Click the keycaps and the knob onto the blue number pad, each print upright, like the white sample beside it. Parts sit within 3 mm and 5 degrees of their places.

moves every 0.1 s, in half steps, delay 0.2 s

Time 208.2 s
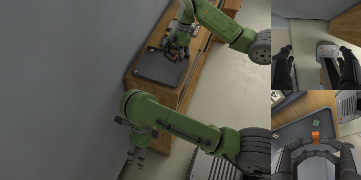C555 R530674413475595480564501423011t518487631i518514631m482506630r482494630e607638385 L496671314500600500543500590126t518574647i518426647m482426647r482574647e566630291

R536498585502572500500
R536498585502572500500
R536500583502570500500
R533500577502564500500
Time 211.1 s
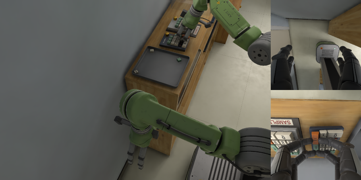C555 R545677453471594515459502409012t518486631i518514631m482507630r482493630e610642388 L496671314500600500543500590126t518574647i518426647m482426647r482574647e566630291

Rt500496500i500504501m500503500r500497500
R502494498498500498500t500498500i500506501m500503500r500497500
R502490498496500498500i500506501
Ri500505501
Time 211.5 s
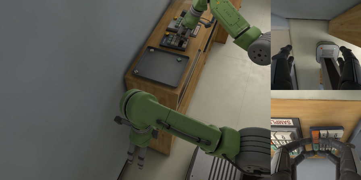C555 R545677453471595514459502409018t518482631i518516631m482510630r482490630e610642388 L496671314500600500543500590126t518574647i518426647m482426647r482574647e566630291

R502494500t500501500i500499500m500505500r500495500
Rt500501499i500496499
Rt500501499
hold
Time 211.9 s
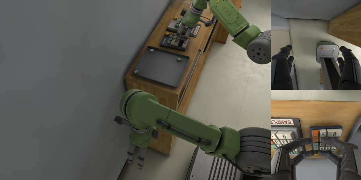C555 R545676453472595513460501409021t518483631i518520631m482513630r482487630e609642389 L496671314500600500543500590126t518574647i518426647m482426647r482574647e566630291

Rt500501500
Rt500504500i500497500m500498500r500502500
R500500500498500498500t500505500i500495500m500495500r500504500
R498502500t500505500i500495500r500504500
Rt500499500i500499500m500499500r500500501
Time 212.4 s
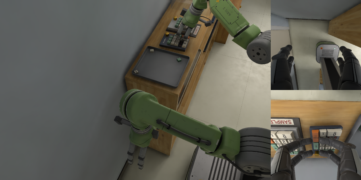C555 R545676453472595513459500409012t518487631i518514631m482514630r482486630e609642389 L496671314500600500543500590126t518574647i518426647m482426647r482574647e566630291

R498502498t500501498i500497498m500497498r500503498
Rt500501500i500498500m500498500r500502500
R500500500t500501500i500498500m500498500r500502500
R502502500t500502499i500496498m500496498r500504498
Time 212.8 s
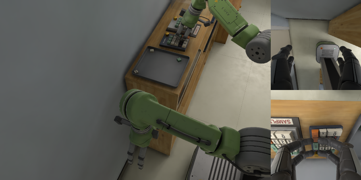C555 R544677453473595512460500409006t518488630i518511630m482510629r482489630e608642390 L496671314500600500543500590126t518574647i518426647m482426647r482574647e566630291

R502508500t500501501i500500501m500500501r500501501
R502514498t500501500i500498500m500499500r500502500
R500522498t500502500i500496499m500496499r500504499
R500532496t500504499i500493497m500493496r500507496
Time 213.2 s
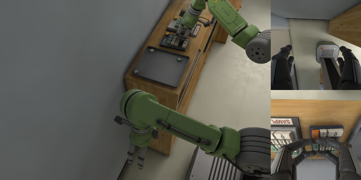C555 R544677454472595513460500409002t518490629i518509629m482509630r482491630e608642390 L496670314500600500543500590126t518574647i518426647m482426647r482574647e566630291

R502538496
R502538496i500496501m500496498r500504498
R502534498t500501502
R504524498i500496502m500496498r500504498
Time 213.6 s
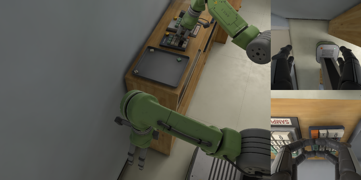C555 R544678453473595514460501409000t518493625i518506625m482506628r482494628e608642390 L496670313500600500543500590126t518574647i518426647m482426647r482574647e566630291

R504512500
R504500500498500502500i500497501
R504488500
R504484500t500501502i500499501m500498499r500502499
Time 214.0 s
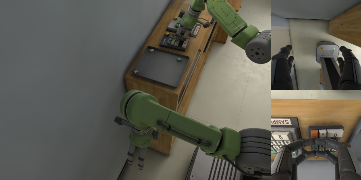C555 R544678453473596512459500409000t518493627i518505627m482506628r482494629e608642390 L496671313500600500543500590126t518574647i518426647m482426647r482574647e566630291

R504484500t500498503i500505503m500504502r500496502
hold
R502496498t500498501
hold
